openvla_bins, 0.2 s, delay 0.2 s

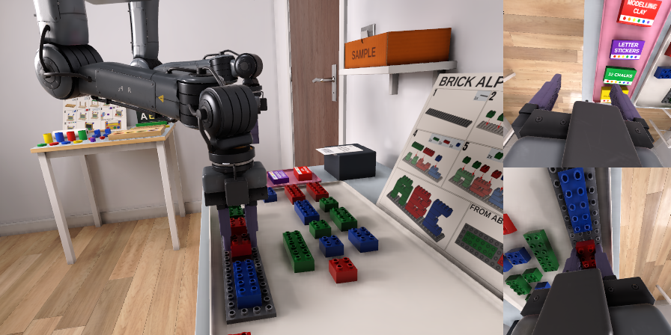R -19 117 515, 7 96 28, -99 10 -11, 30. L 7 -96 973, 7 96 28, 0 28 -96, 94. Base. Camera 1062, -7 -96 -28

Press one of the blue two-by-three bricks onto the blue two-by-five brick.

128 128 128 128 128 128 120 128 128 128 128 128 128 255 128 128 128
